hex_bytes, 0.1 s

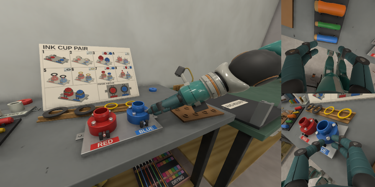R 44 150 260, -78 56 27, 51 33 80, 17, tips 0 -18 145, 12 16 147, -12 16 147. L -342 94 73, -2 100 -2, 76 2 65, 53, tips 0 36 146, 12 -35 146, -12 -35 146. Base. Head -23 20. Camera 208, 0 34 94, 100 0 0

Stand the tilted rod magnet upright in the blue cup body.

8017FC81E800800800DE380080080080080080080080080080080080080080080093B800800800800800800800800800800800800800800
